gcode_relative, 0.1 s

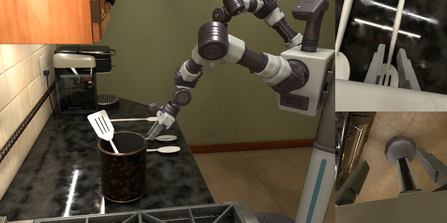R 444 54 271, 0 0 -100, 0 -100 0, 104. L 509 508 16, 41 41 -82, 70 -71 0, 26. Camera -172 1334 567, 54 -75 -37, -81 -59 3

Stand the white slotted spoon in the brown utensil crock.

T2 G91 G1 X1.1 Y0.3 Z-2.3 A0.0 B0.0 C0.0 S0.0
